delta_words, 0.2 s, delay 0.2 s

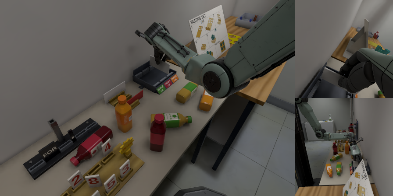R 73 502 838, -14 97 21, 68 -7 73, 0, tips 20 47 148, 30 65 149, 8 65 150, -14 52 68. Base. Camera 606, 1 68 74, 100 -2 0

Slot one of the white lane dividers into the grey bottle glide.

R left 6 down 13 away 6 tipnear 1 ccw 1 tipright 2t502518494i498491496m499490495r500500500
